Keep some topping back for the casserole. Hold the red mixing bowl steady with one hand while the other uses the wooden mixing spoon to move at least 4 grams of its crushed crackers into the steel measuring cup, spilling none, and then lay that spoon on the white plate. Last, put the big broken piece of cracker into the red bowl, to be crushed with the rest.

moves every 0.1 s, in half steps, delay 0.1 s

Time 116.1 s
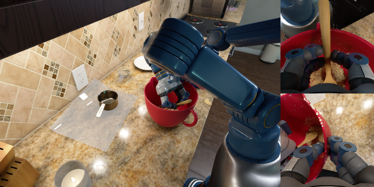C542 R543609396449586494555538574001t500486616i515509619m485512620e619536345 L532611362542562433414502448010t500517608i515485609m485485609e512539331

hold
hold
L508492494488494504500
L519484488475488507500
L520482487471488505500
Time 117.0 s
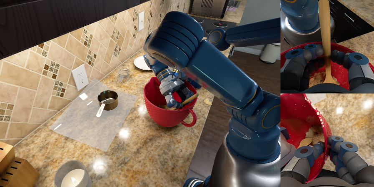C542 R543609396449586494555538574001t500487617i515509619m485511621e619536345 L535607358548545425420486441010t500517608i515485609m485485609e513537337

L496514498493498498500
L491522502496498498500
L492524503498500501500
L498522504507502512500
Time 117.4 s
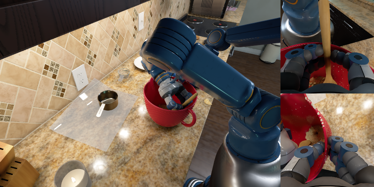C542 R543609396449586494555538574001t500487617i515510619m485511621e619536345 L535609358551538423422482440010t500517608i515485609m485485608e510542338

L504520505511504524500
L505518509511504527500
L499516516512502526500
R500500500 L494516522514500522500
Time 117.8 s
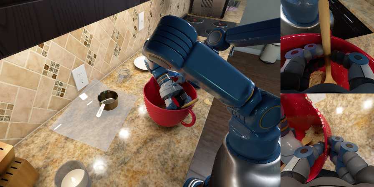C542 R543609396449586494555538574001t500487617i515510619m485511621e619536345 L535614359543549424424475440009t500517608i515485609m485485608e512539339

L497516525515496516500i500501500
L499514531516490511500
L499512531518486506500
L501506527521482501500
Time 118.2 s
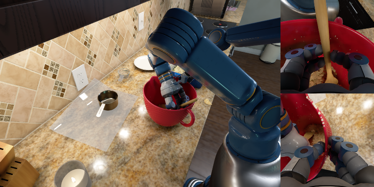C542 R544609396449586494555538574001t500487617i515510619m485511621e619536345 L534617365538562432429472435009t500517608i515484610m485485608e514537340

Ri500499500 L502502522524480499500
L501496514524482502500i500502499
L499490508522486506500
L498484504520490510500
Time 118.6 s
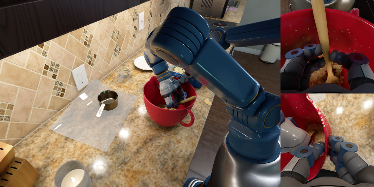C542 R543609396449586494555538574001t500487617i515510620m485511621e619536345 L534618369545573449440483422009t500516608i515484610m485486608e516534334

L497482500518494514500
L497480500516496518500
L500480500515496519500
L502480499515496519500
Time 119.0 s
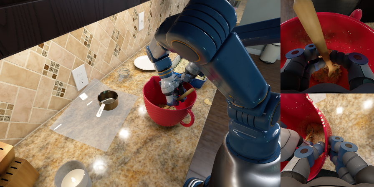C542 R543609396449586494555538574001t500487617i515510620m485511621e619536345 L534614370540584463446489417008t500515607i515485609m484486608e523527326

L502480499516498518500
L503482498516498518500m500500501
L505482496515498519500
L514482492512500516500
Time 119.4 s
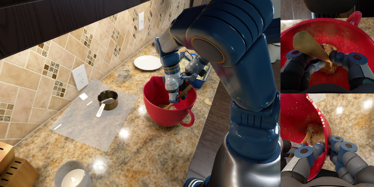C542 R543609396449586494555538574001t500487617i515510620m485511621e619536345 L534610370528592474449492415006t500515607i515486609m484486608e530523316

L521484488507500512500
L521488488506500511500t500500501
L517490492505500506500
L509494495502500503500
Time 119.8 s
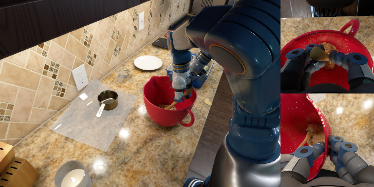C542 R543609396449586494555538574001t500487617i515510620m485511621e619536345 L538606367517597481450492414006t500515607i515486609m484486609e534522307

Lt500501500
hold
hold
hold
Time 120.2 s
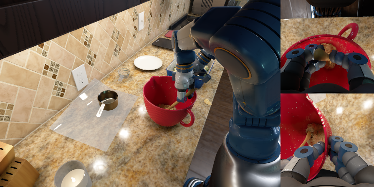C542 R543609396449586494555538574001t500487617i515510620m485511621e619536345 L539605367516597482450492414007t500515607i515486609m484486609e535523305

hold
hold
hold
hold
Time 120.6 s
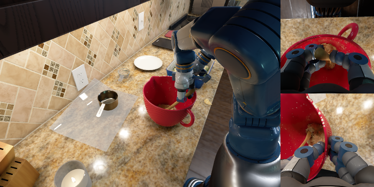C542 R543609396449586494555538574001t500487617i515510620m485511621e619536345 L539605367516597482450492414007t500516607i515486609m484486609e535523305

hold
hold
hold
hold
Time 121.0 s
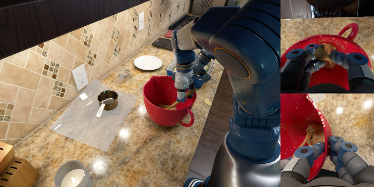C542 R543609396449586494555538574001t500487617i515510620m485511621e619536345 L539605367516597482450492414007t500516607i515486609m484486609e535523305

hold
hold
hold
hold
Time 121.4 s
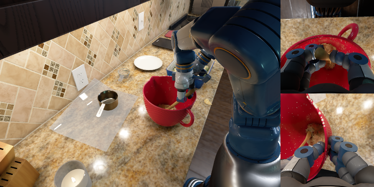C542 R543609396449586494555538574001t500487617i515510620m485511621e619536345 L539605367516597482450492414007t500516607i515486609m484486609e535523305

hold
hold
hold
hold
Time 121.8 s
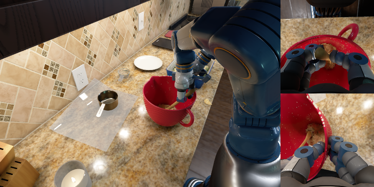C542 R543609396449586494555538574001t500487617i515510620m485511621e619536345 L539605367516597482450492414007t500516607i515486609m484486609e535523305

hold
hold
hold
hold
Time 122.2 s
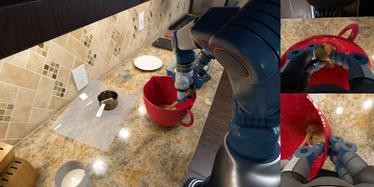C542 R543609396449586494555538574001t500487617i515510620m485511621e619536345 L539605367516597482450492414007t500516607i515486609m484486609e535523305

hold
hold
hold
hold
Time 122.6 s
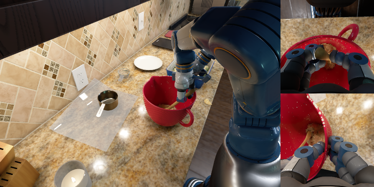C542 R543609396449586494555538574001t500487617i515510620m485511621e619536345 L539605367516597482450492414007t500516607i515486609m484486609e535523305

hold
hold
hold
hold
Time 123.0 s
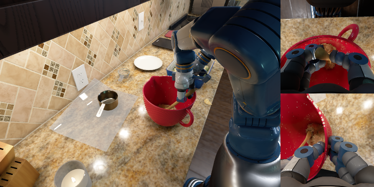C542 R543609396449586494555538574001t500487617i515510620m485511621e619536345 L539605367516597482450492414008t500516607i515486609m484486609e535523305

hold
L495510504501498502500
L491522505501498504500
L489528506499498506500
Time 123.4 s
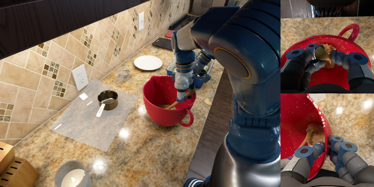C542 R543609396449586494555538574001t500487617i515510620m485511621e619536345 L539606367516597483450493413008t500516607i515486609m484486609e535522306

L491528505501496507500
L492528503502498509500
L494528502503498510500
L494528502501498512500
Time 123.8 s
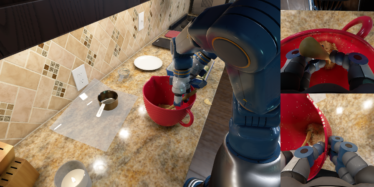C542 R543609396449586494555538574001t500487617i515510620m485511621e619536345 L537613368511598483452490413008t500516607i515486609m484486609e535521311

L496526501501498512500
L498522501501498512500
L500516500503500510500
L500508500
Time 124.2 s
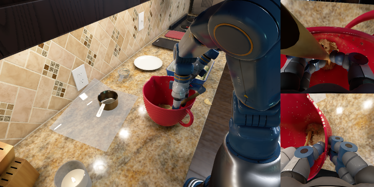C542 R543609396449586494555538574001t500487617i515510620m485511621e619536345 L536619368503599484455487412007t500516607i515486609m484486609e537518316

hold
hold
hold
hold
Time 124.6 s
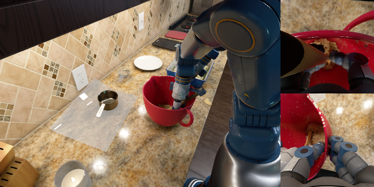C542 R543609396449586494555538574001t500487617i515510620m485511621e619536345 L536620368500599485455487412007t500516607i515486609m484486609e537517316

hold
hold
hold
hold
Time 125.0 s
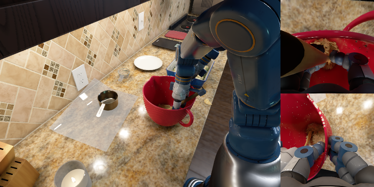C542 R543609396449586494555538574001t500487617i515510620m485511621e619536345 L536620368500599485455487412007t500516607i515486609m484486609e537517316

hold
hold
hold
hold
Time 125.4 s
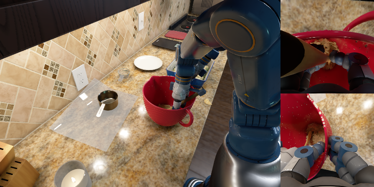C542 R543609396449586494555538574001t500487617i515510620m485511621e619536345 L536620368500599485455487412007t500516607i515486609m484486609e537517316

hold
hold
hold
hold
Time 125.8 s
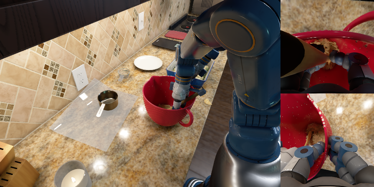C542 R543609396449586494555538574001t500487617i515510620m485511621e619536345 L536620368500599485455487412007t500516607i515486609m484486609e537517316

hold
hold
hold
hold
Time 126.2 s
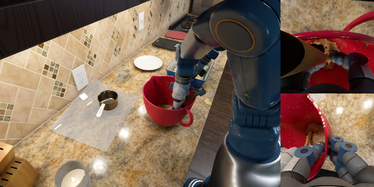C542 R543609396449586494555538574001t500487617i515510620m485511621e619536345 L536620368500599485455487412007t500516607i515486609m484486609e537517316

hold
hold
hold
hold
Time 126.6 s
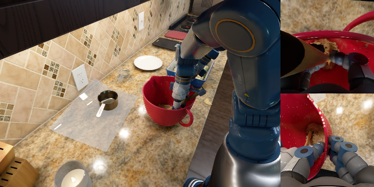C542 R543609396449586494555538574001t500487617i515510620m485511621e619536345 L536620368500599485455487412007t500516607i515486609m484486609e537517316

hold
hold
hold
Rt500507496i500499499m499496498
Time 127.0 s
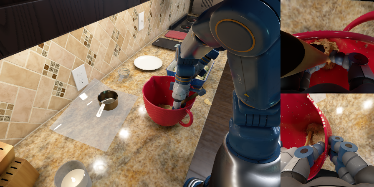C542 R543609396449586494555538574001t500487617i515510620m485511621e619536345 L536620368500599485455487412007t500516607i515486609m484486609e537517316

hold
hold
hold
hold
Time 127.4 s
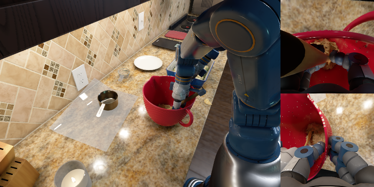C542 R543609396449586494555538574001t500487617i515511620m485511620e619536345 L536620368500599485455487412008t500516607i515486609m484486609e537517316

hold
hold
hold
hold
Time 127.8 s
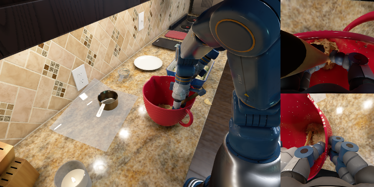C542 R543609396449586494555538574001t500487616i515511620m485511620e619536345 L536620368500599485455487412008t500516607i515486609m484486609e537517316

hold
hold
hold
hold
